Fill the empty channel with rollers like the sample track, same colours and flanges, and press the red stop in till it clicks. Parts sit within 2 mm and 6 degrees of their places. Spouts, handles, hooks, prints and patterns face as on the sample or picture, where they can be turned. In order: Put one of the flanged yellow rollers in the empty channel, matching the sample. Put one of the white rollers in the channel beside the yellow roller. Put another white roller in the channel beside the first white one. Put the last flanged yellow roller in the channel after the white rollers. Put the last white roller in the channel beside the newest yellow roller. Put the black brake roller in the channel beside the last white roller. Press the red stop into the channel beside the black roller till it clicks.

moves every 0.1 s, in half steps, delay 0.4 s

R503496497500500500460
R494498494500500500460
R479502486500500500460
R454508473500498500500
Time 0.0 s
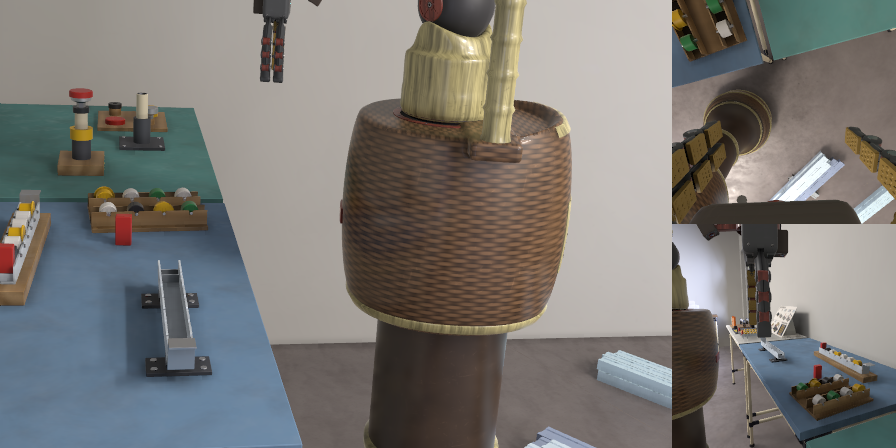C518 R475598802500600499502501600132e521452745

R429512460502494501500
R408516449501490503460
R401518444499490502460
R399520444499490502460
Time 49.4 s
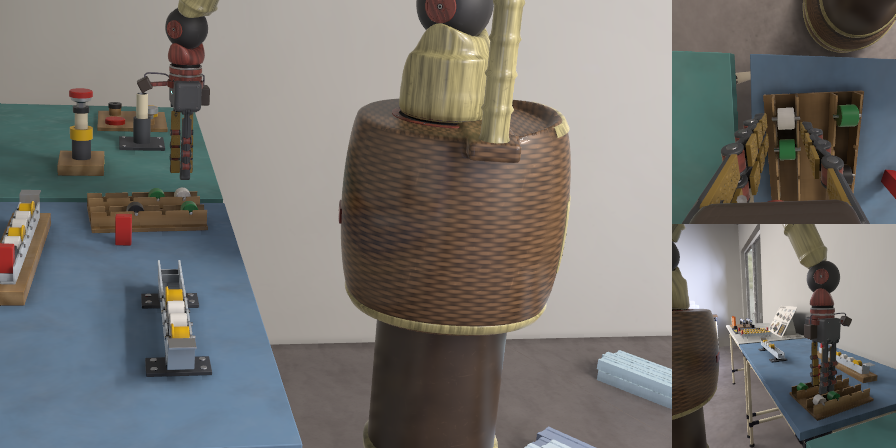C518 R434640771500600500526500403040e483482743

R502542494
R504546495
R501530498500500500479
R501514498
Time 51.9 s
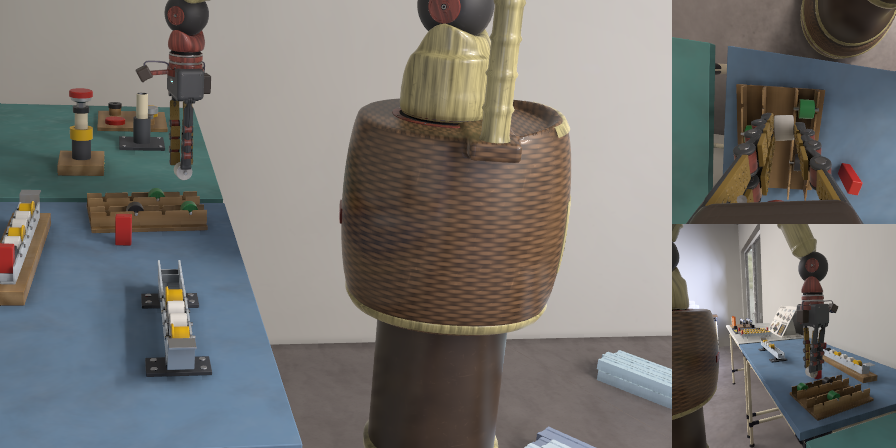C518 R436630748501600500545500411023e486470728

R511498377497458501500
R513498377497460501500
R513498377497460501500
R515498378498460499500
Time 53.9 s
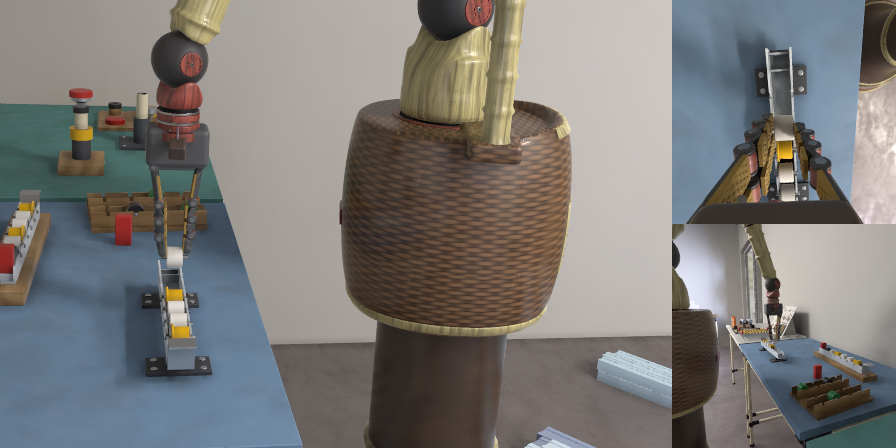C518 R447636636500600501598499518023e490474663

hold
hold
hold
R501498504
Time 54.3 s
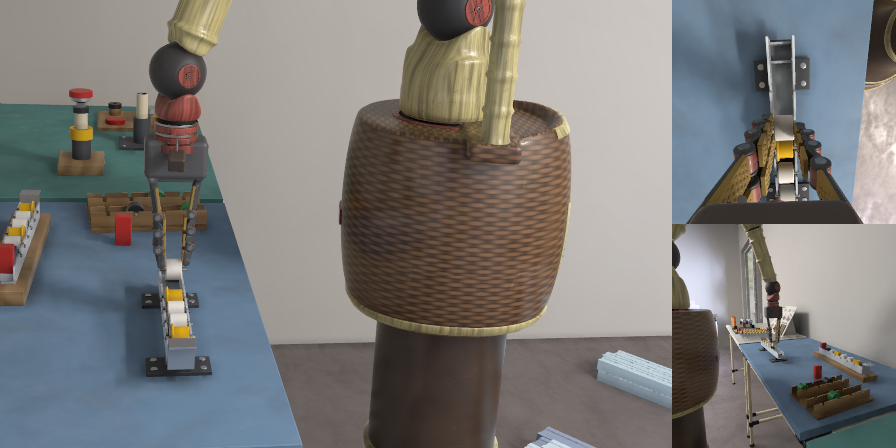C518 R446637636500600500598500518023e489475663

R500498506
hold
hold
hold
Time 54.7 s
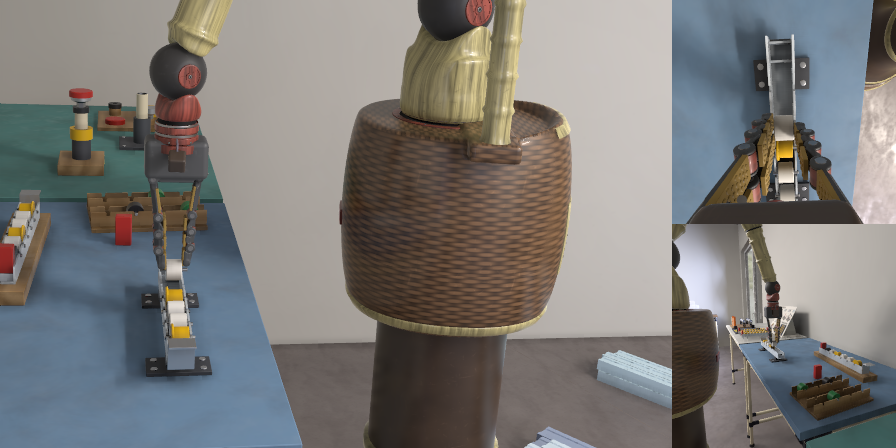C518 R446637636500600500598500518023e489475662

R502512501
R503526499
R504530501
R502520501
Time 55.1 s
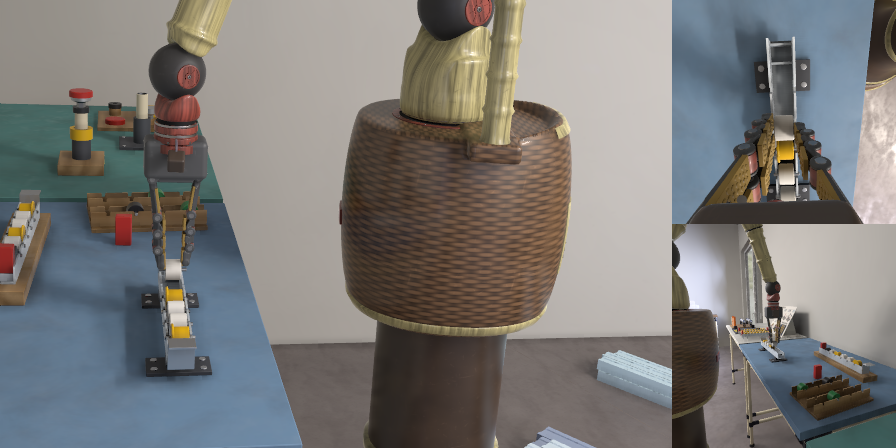C518 R446637636500600500598500518023e489475663

R503514503
R503508503499500502514
R501504503
hold
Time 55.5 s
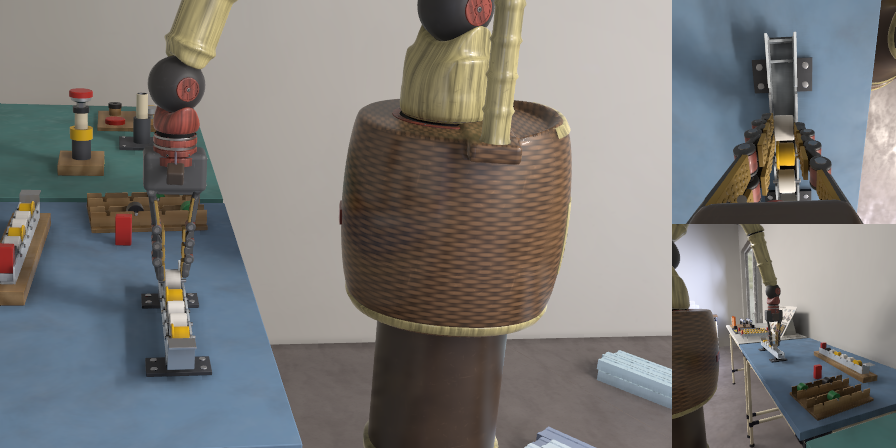C518 R446643636500600500598500518023e487479661

R502498501
R502498501
hold
hold
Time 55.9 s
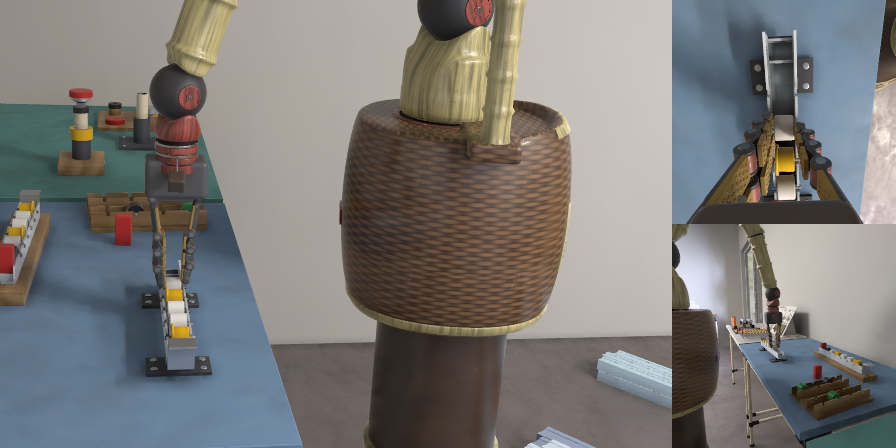C518 R446645636500600500598500518028e486480660

hold
hold
hold
hold
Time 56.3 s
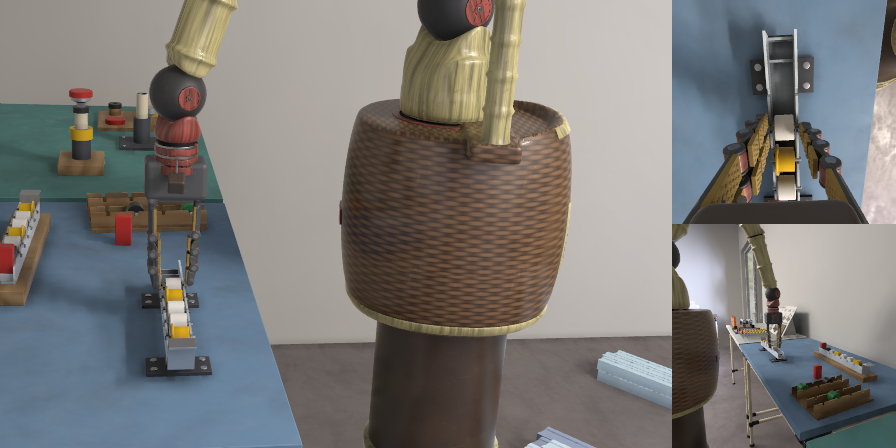C518 R446645636500600500598500518037e486480660

R501480503
R501464509500502500503
R494452530500506500500
R489454557500512500500
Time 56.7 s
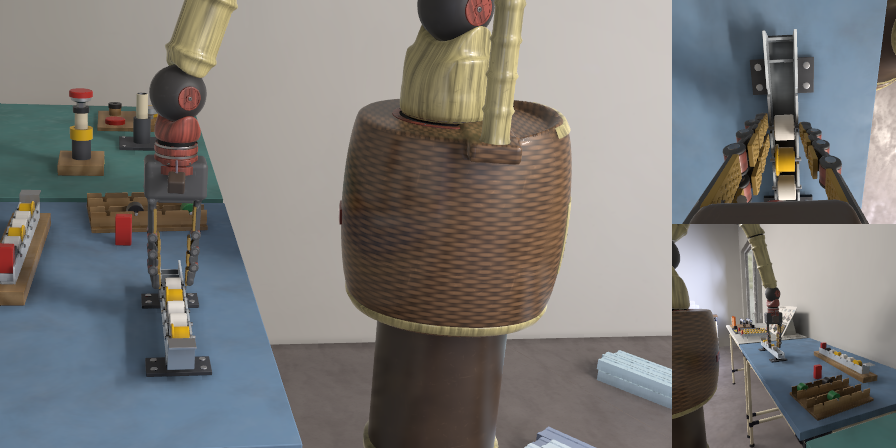C518 R446645636500600500598500518037e486480660

R478464581500524500500
R473478595501534498500
R472490598501540498500
R473496596500542500500
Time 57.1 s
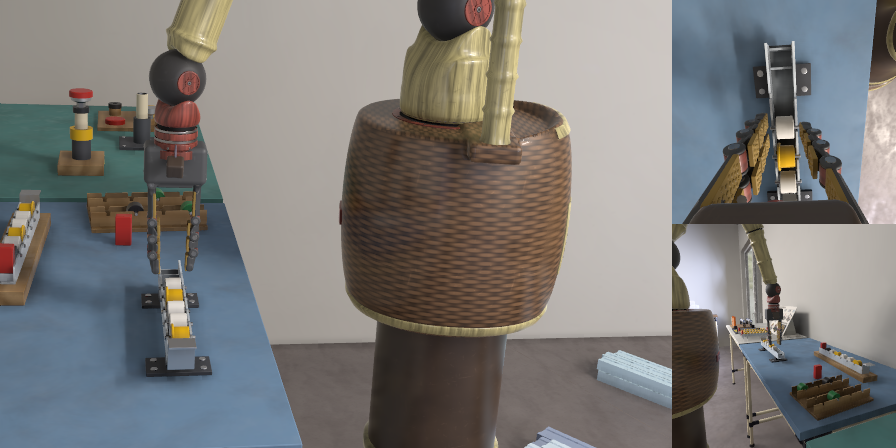C518 R445637641499600500599501514037e488474666

R475498597502542501500
R474498599502542501500
R474496599502540501500
R474496599502540501500
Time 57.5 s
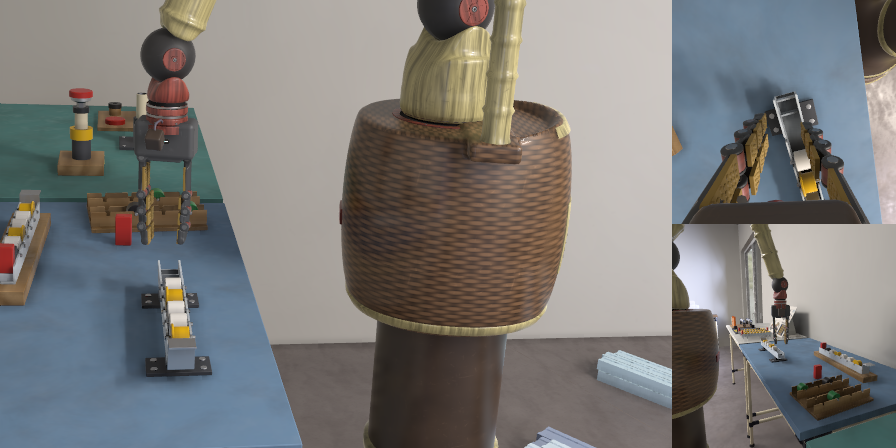C518 R438635662500600499599500484040e485472677

R474498599502540501500
R472498598502542501500
R472498598502542501500
R472496598502542501500
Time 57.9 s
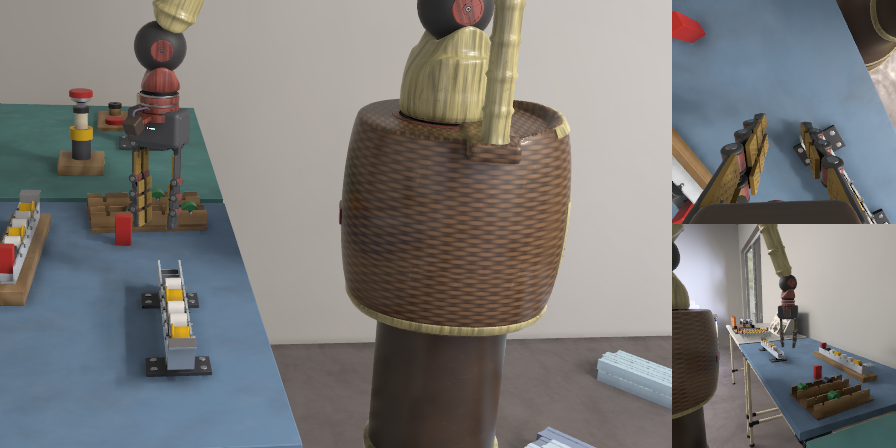C518 R433635679500600500592499461040e482472689

R474498599502540501500
R472496598501540503500
R472496598501540503500
R472498598500542500500
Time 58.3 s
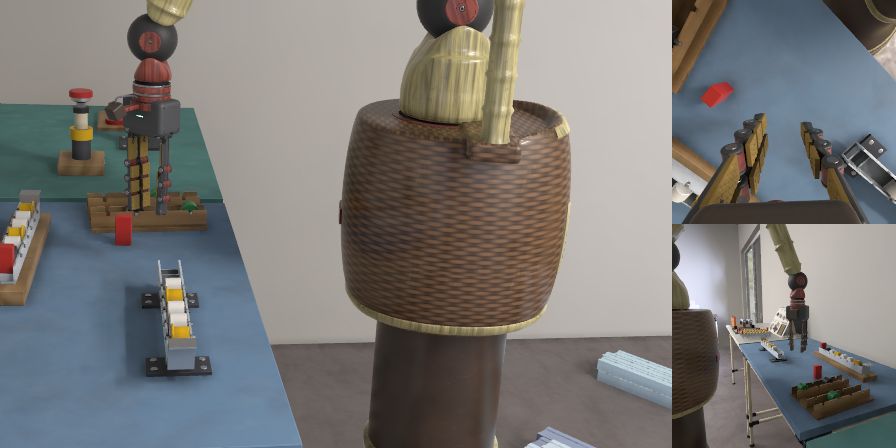C518 R427635699501600500577499436040e479474701

R472498598500542500500
R473502596502540501500
R473508595502538501500
R476516587502536501500
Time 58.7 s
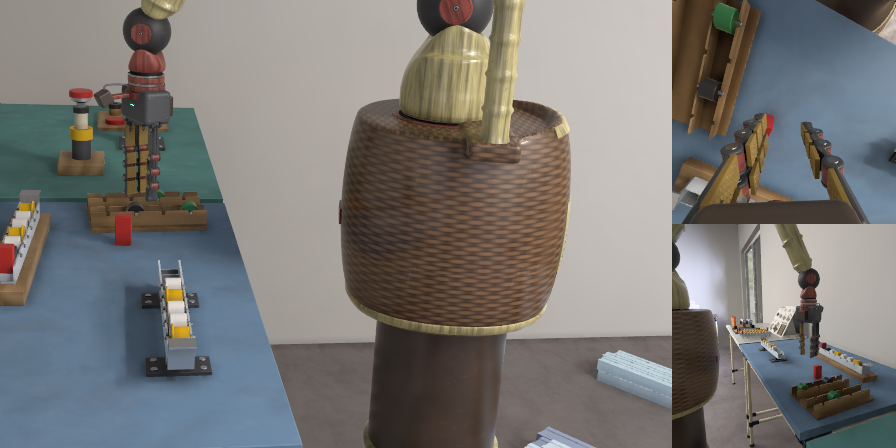C518 R421635718500600499555499417040e477476712

R482522564502524501500
R492524535502512501500
R498516512
hold
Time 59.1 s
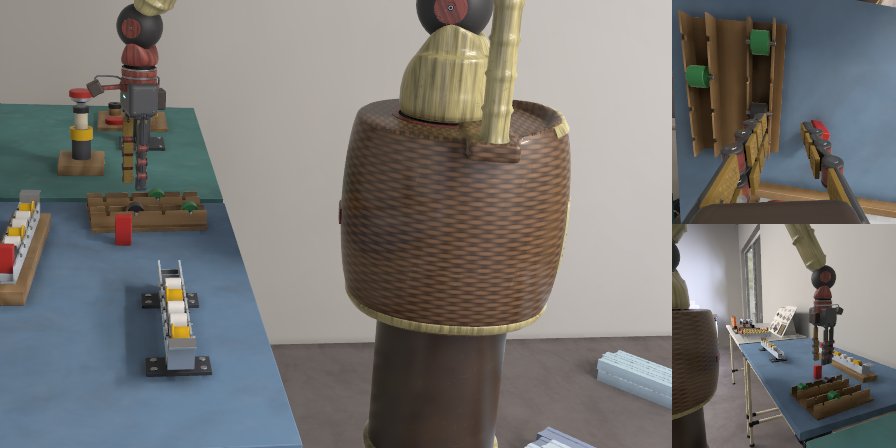C518 R415638739500600499528499404040e474481723

hold
hold
hold
hold
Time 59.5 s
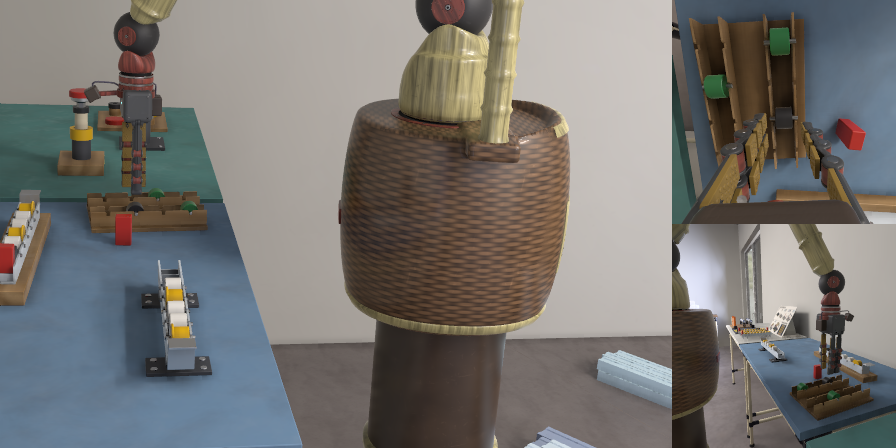C518 R414641742500600499525499403040e472484726

hold
R503496497
R503496497
hold
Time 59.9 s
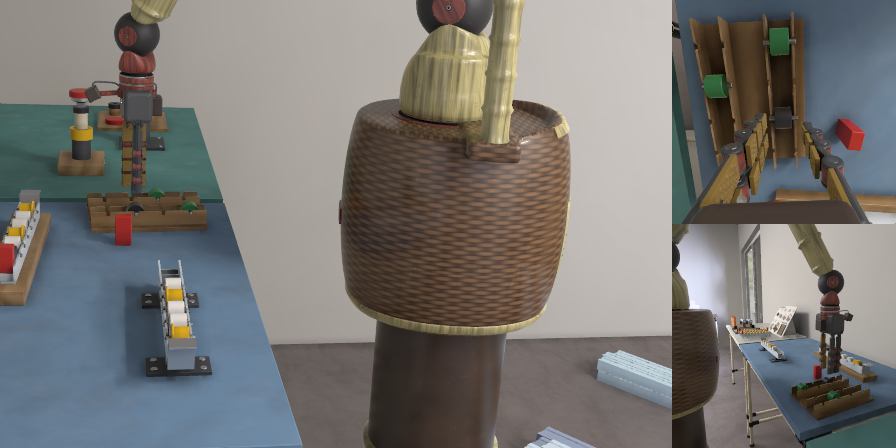C518 R414641742500600500525500403040e472484726

hold
hold
R502518501498500499500
R503538503
